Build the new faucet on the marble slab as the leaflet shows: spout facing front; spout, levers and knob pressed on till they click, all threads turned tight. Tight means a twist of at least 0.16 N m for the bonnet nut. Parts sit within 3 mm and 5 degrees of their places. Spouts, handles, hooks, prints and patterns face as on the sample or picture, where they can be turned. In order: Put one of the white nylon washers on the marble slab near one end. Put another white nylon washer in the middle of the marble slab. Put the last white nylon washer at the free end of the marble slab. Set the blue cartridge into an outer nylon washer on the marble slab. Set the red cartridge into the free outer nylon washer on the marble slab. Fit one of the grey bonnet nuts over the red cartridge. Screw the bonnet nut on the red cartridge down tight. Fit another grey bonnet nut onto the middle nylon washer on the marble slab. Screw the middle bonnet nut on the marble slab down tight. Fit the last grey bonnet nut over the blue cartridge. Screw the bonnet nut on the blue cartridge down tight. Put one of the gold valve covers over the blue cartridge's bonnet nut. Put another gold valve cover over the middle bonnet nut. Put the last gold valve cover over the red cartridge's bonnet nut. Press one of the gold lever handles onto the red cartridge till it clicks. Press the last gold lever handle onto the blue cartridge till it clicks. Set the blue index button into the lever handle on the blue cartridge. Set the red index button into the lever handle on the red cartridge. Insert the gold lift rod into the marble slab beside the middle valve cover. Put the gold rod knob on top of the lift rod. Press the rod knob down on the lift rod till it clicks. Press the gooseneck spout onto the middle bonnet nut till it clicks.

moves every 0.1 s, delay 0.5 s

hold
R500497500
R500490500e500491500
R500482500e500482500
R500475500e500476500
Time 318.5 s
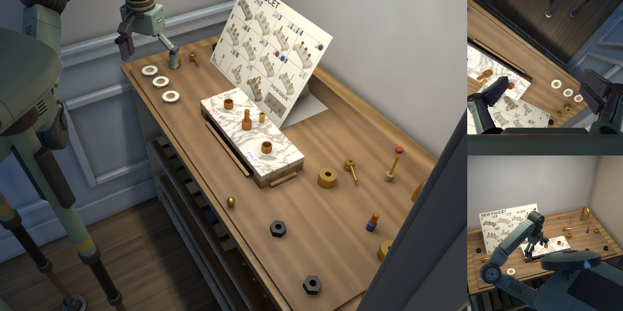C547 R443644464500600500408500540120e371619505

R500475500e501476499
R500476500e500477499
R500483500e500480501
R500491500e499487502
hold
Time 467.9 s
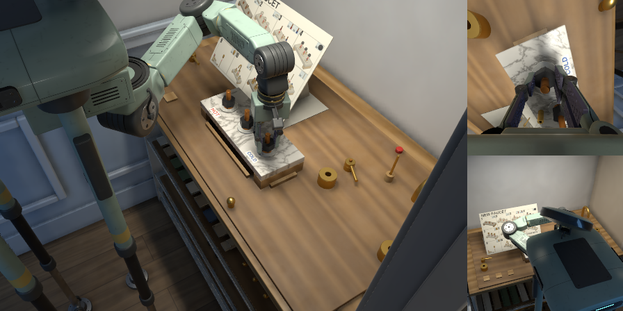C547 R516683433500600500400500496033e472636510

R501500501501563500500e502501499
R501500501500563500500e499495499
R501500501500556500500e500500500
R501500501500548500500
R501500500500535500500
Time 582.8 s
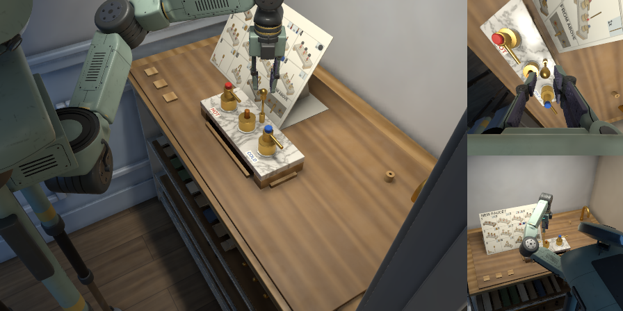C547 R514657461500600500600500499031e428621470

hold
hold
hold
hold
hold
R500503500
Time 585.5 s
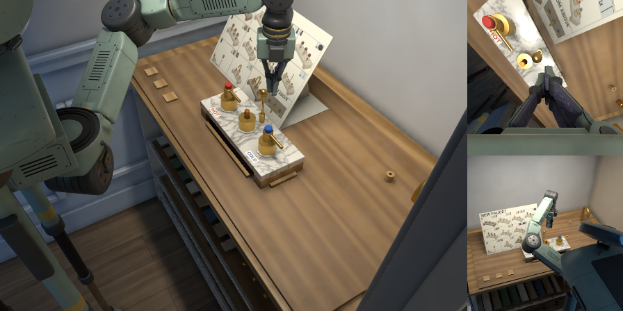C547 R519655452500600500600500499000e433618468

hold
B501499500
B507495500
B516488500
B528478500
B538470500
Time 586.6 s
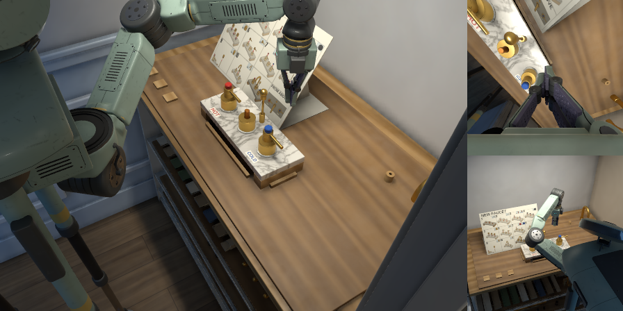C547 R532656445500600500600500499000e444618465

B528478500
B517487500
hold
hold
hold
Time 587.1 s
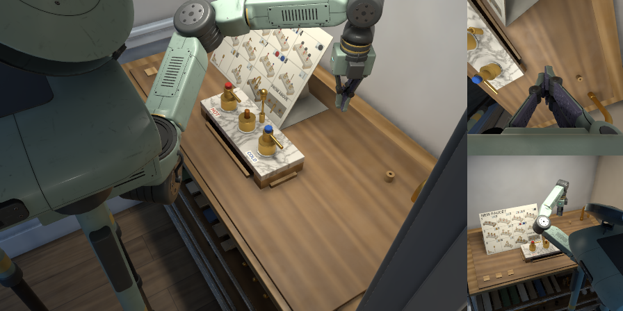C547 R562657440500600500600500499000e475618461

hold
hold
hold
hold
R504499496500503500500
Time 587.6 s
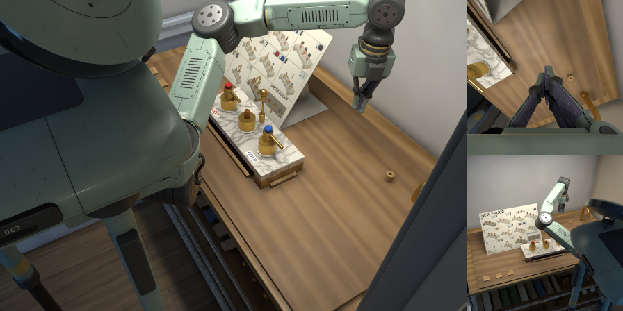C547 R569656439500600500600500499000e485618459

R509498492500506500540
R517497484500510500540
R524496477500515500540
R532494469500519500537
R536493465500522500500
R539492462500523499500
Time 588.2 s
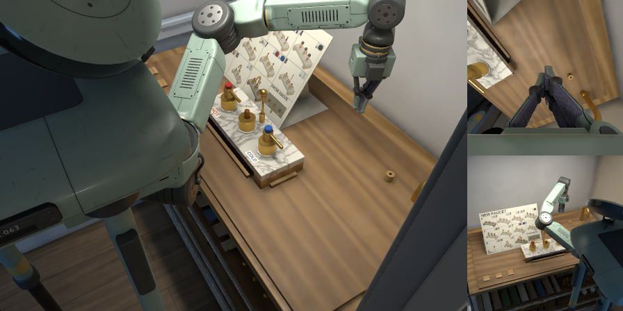C547 R570656438500600500600500497000e485618459

R540492462500524499500
R540492461500524499500
R540493462500524500500
R540494462500524499500
R540495462500524499500
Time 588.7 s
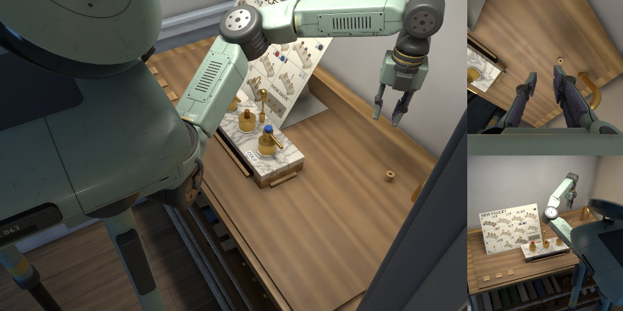C547 R585653424499600500594501467035e501618452

R534501468500522499500
R528507473500520499500
R517512485500514499500
R507511493500508499500
R502507499
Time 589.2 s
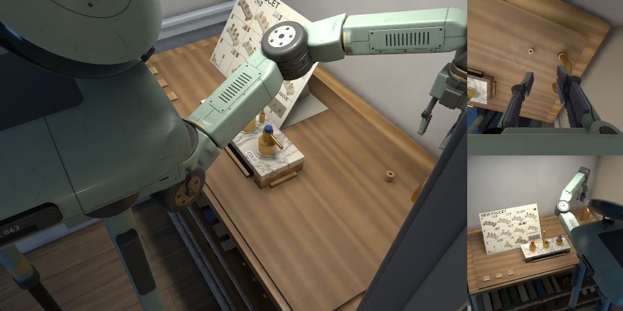C547 R605650404499600500572500431042e523618435

hold
hold
hold
R501504502500501500500
R501510503500502500500
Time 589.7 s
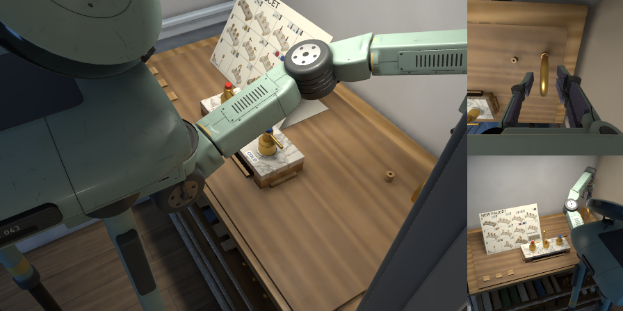C547 R615653394499600500552500415042e534621422

R502520503500502500500
R501526502500502500500
R501530501
R500531500
R500531500
R500530500
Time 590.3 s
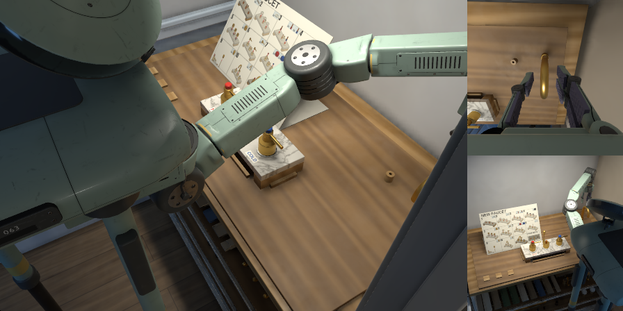C547 R615655395500600500550500414042e534622423

R500530500
R500529500
R500523500
R500515500
R500507500
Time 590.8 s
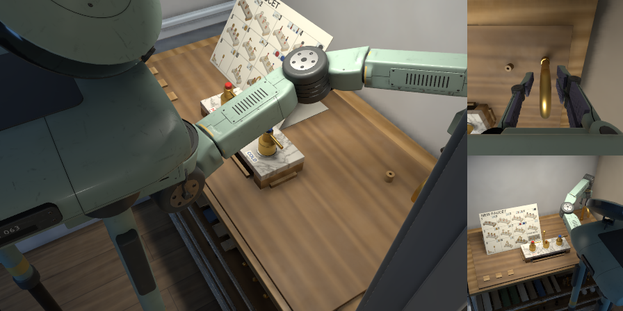C547 R615670395500600500549500413042e533628428

hold
hold
R500500500500500500460
R500500500500500500460
R500500500500500500460
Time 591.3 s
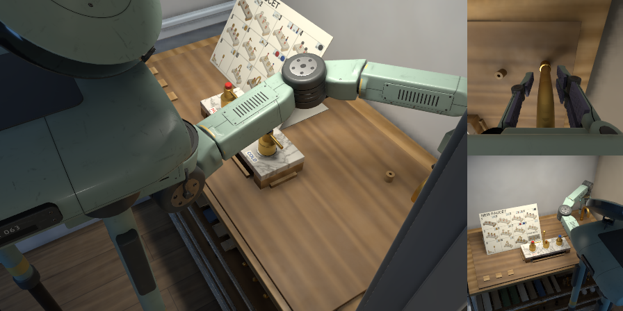C547 R615683395500600500549500413042e533634431

R500500500500500500463
hold
hold
hold
hold
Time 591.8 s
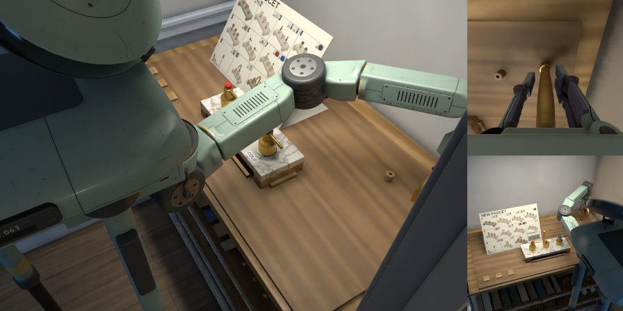C547 R615684395500600500549500413034e533635431

hold
hold
hold
hold
R500494500
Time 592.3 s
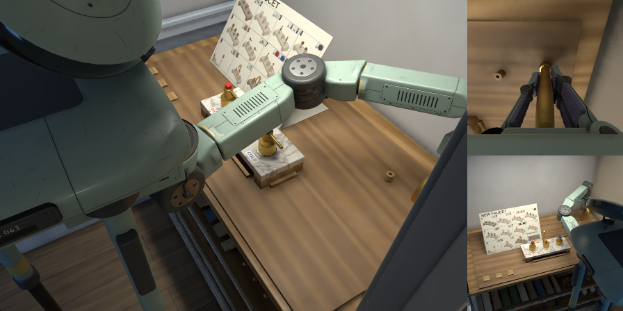C547 R615684395500600500549500413020e533635431

R500487500
R500474500
R497464500
R489458504
R478458510e484483512
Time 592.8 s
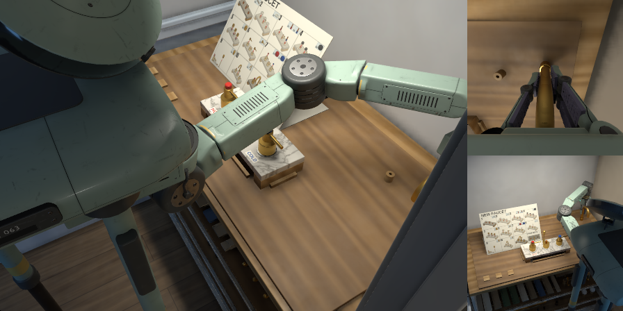C547 R615684395500600500549500413020e533635431

R465469517
R456479521
R450487523
R448489523
R448492523
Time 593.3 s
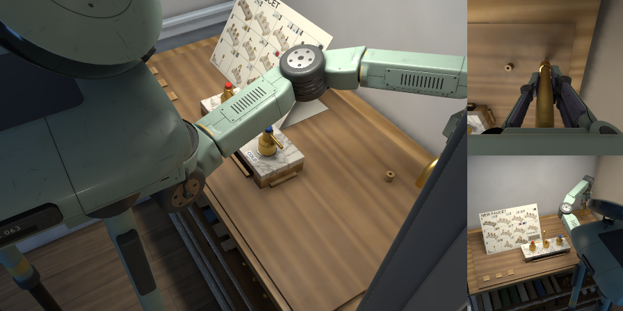C547 R613668396500600500549500413020e532628430

R448492524
R448492524
R448491524
R448492524
R448492524
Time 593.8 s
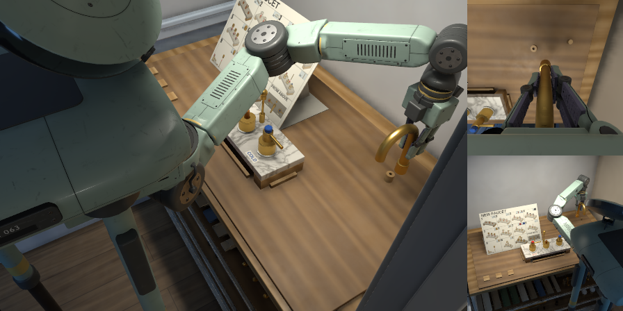C547 R590659407501600500549500413020e515623446

R448492525e445493511
R449491525e443492507
R449490524500499501500e446499506
R449490525e443498502
R449491526e441494496
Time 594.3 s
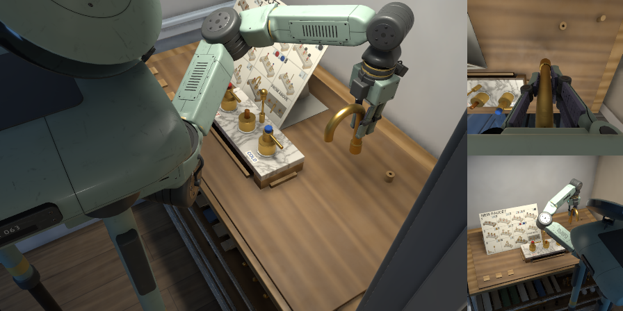C547 R564655420501600500549500413020e490622459

R450490527e443496493
R451489528e443493487
R453489529e448497486
R452490530e449497482
R454493530e453499481
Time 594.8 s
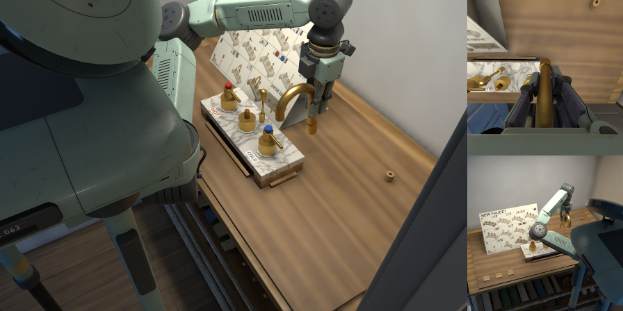C547 R538651433501600501550500413020e462621464

R461500527e459500482
R471508520e468499483
R482513513e479499487
R492512506e490501494
hold
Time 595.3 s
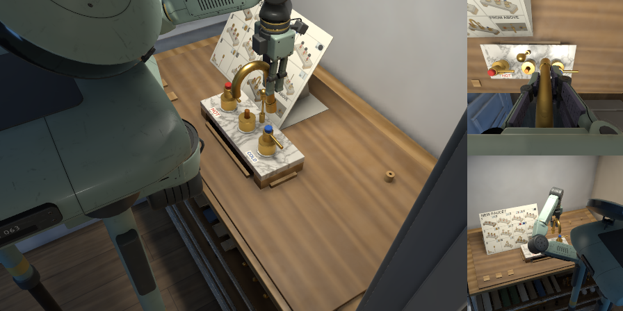C547 R517646446501600500550500413020e433620458

R500502500
R500500500
hold
hold
hold
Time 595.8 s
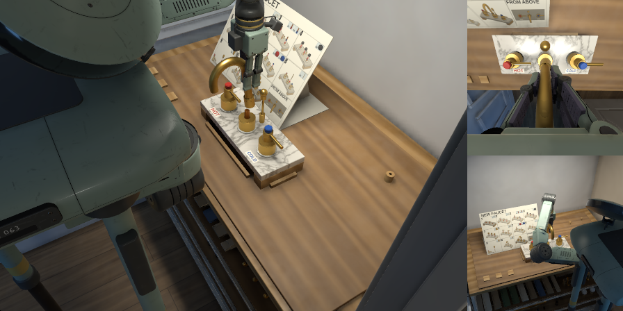C547 R503650455501600500550500413020e418620451

R501500501498500504500
R502502502496499507500
R504506502494499510500
R503508502495499510500
R502511501497500506500
R500511500
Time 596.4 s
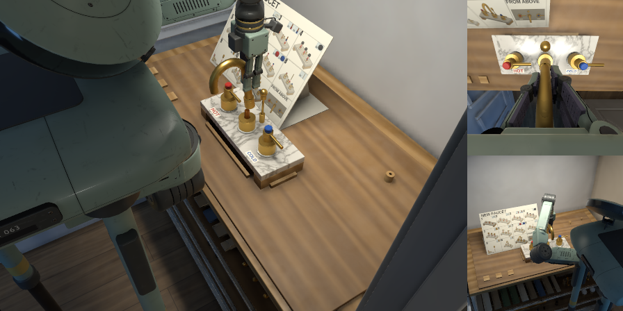C547 R503651455500600500550500413020e418620451

R500508500
hold
hold
hold
R500503500
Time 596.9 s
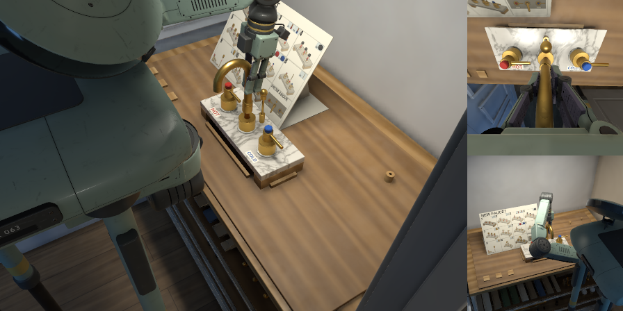C547 R505655456487599493551500414020e426618454

R500508500
R500512500
R500514500
R500513500
R500516500
hold
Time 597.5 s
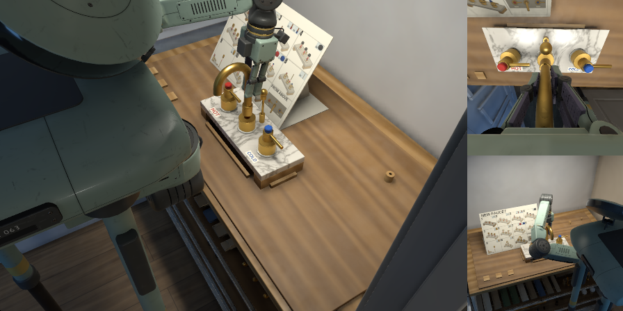C547 R505657456487599493551500414020e425619454

hold
R501512502
R501508502
R501504502
R501502501500500500520
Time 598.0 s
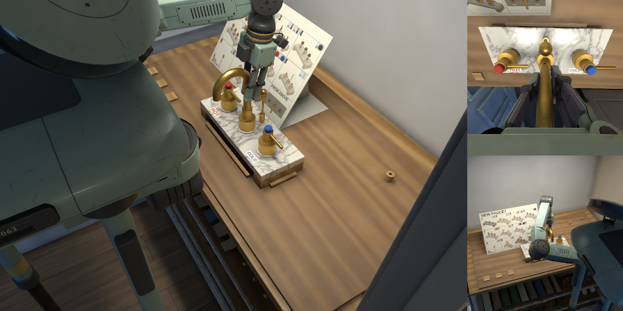C547 R504660456487599493551501414020e425620455

R501501501
hold
R500499501500500499500
R500499500
hold
hold
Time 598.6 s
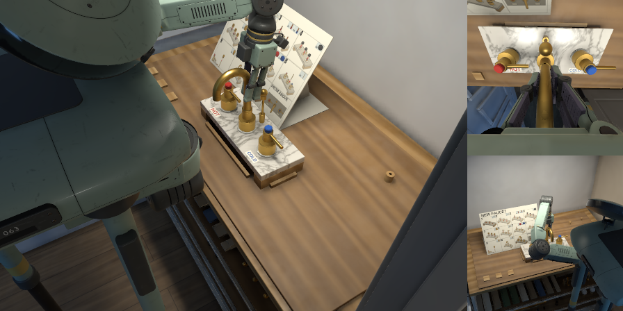C547 R504660456487599493551501414020e425620455

hold
R502495501
R504490503500500500508
R508483505
R511479506500500500514e516495505
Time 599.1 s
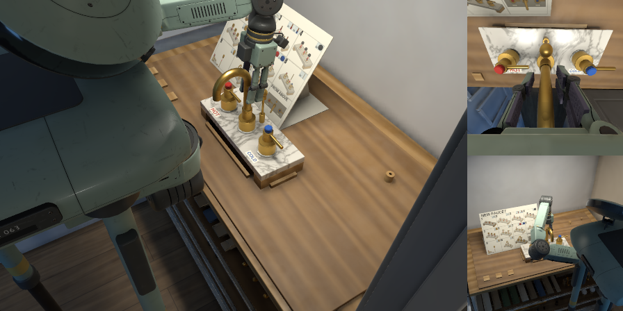C547 R505660456487599493551500414040e425621455

R515478508e521496507
R520481510500500500510e525496508
R524484507e529497509
R527487500500500500513e529496508
R527490485e526492504
R526493471501500500514
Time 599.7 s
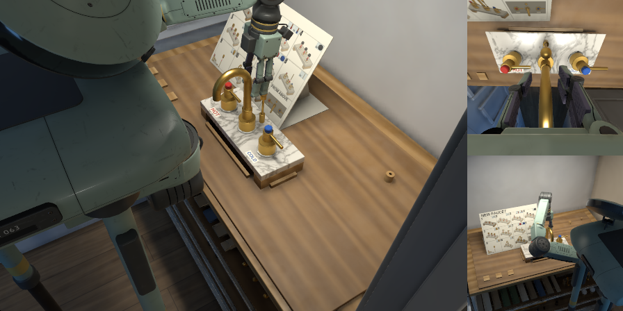C547 R507654458487599493551500414053e429618456

R525495462
R524495461500500500513
R523495464
R521496468500500500507
R515497476
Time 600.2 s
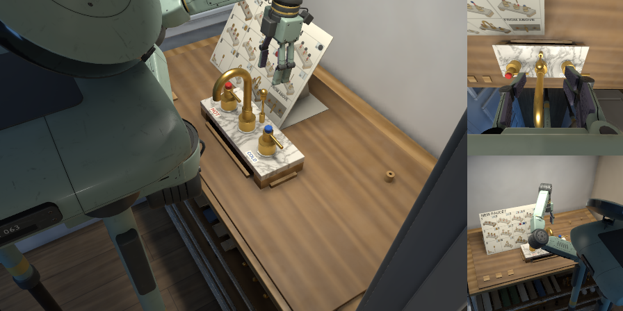C547 R519646458487599492551500414071e442616459

R510498483
R504499493
R501500498
hold
hold
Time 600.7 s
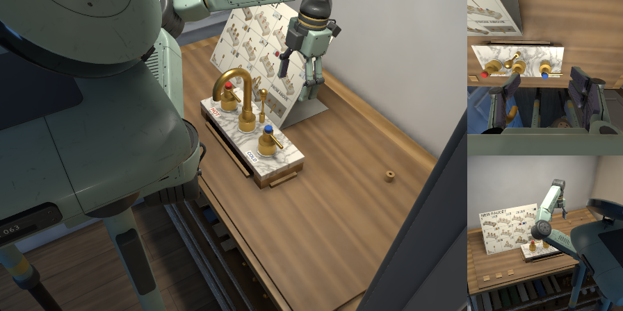C547 R531643440487599493551501414090e454609457

hold
hold
hold
hold
hold
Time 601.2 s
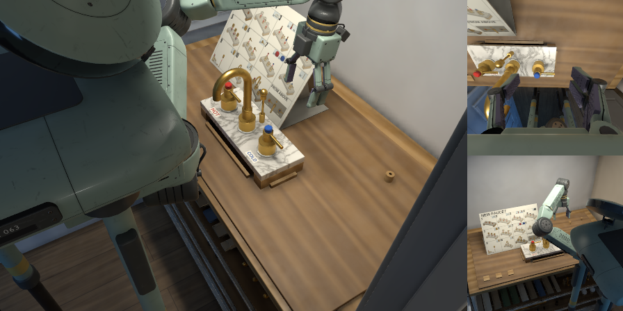C547 R534643435487599493551501414090e457607457

hold
hold
hold
hold
hold
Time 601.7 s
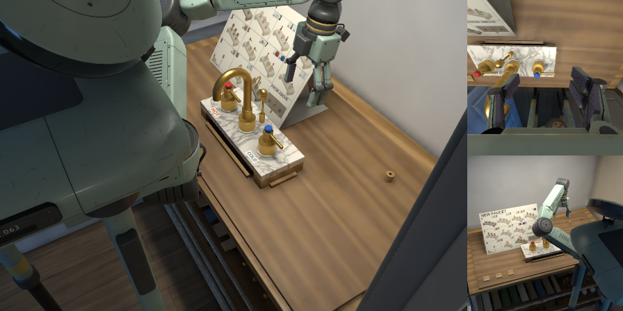C547 R534643435487599493551501414090e457607457

done
